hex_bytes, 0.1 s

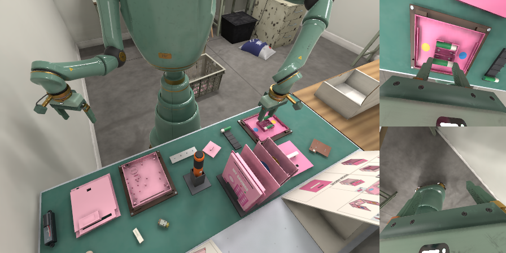R -445 546 469, 0 100 0, -99 0 15, 110. L 340 580 514, 0 100 1, -90 0 -44, 48. Camera 637, 1 79 62, 100 -1 0

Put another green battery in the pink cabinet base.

8008008008008008000008008008008008008009AE
